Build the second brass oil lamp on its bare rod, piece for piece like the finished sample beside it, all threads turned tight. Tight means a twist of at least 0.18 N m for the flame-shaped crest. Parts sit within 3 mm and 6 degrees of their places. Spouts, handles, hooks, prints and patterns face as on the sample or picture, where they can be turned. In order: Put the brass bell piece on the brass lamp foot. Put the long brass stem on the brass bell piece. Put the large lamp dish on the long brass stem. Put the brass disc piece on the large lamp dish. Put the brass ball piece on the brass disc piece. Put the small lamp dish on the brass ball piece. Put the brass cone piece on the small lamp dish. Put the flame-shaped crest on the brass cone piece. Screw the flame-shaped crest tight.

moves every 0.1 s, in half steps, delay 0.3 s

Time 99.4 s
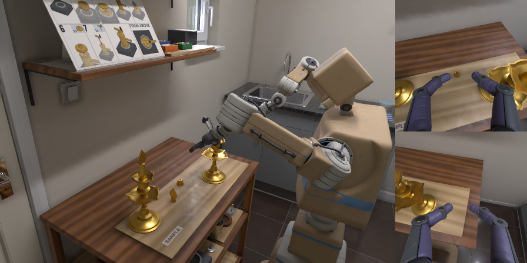C524 R564634570434571525535500594032t500475646i500524646e643561587 L505639507447570547567501574040t500529646i500472647e532568425

L474596520508496507500e493574527
L486588528508498507500
L499562527
L505540520503500503500
L506518513
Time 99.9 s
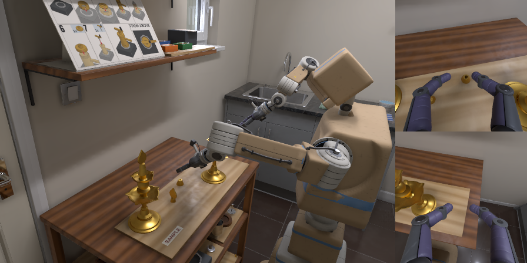C524 R564634569434571525535500594032t500475646i500524646e643561587 L493663507441565548564501577040t500529646i500472647e526587426

L503508507503498501500
L503502503
hold
hold
hold
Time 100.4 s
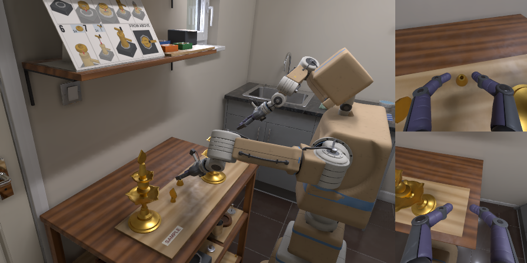C524 R564634570434571525535500594032t500475646i500524646e643560587 L492673512439562550563500577040t500529646i500472647e527595431

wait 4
L502496499
hold
hold
L495512502
L489526505
L491536504
L496538502e502536505
L500532500e503538501
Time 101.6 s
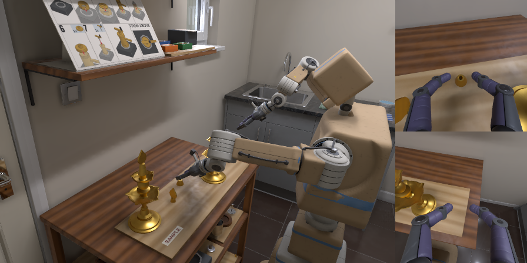C524 R564634570434571525535500594032t500475646i500524646e643561587 L492675512439562550563500578040t500529646i500472647e527596432

L501522497e501530497
L501510497
hold
hold
hold
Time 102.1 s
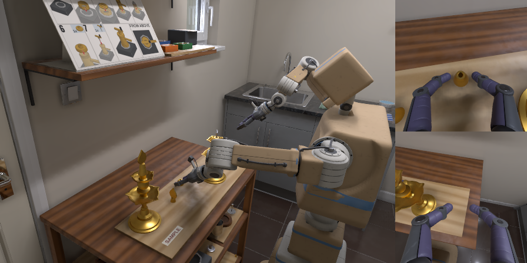C524 R564634570434571525535500594032t500475646i500524646e643560587 L491683513439562549563500578040t500529646i500472647e528604433

Lt500496500i500505500
hold
L501496497t500496500
Lt500496500i500505500
Lt500496500i500505500
Lt500496500i500505500
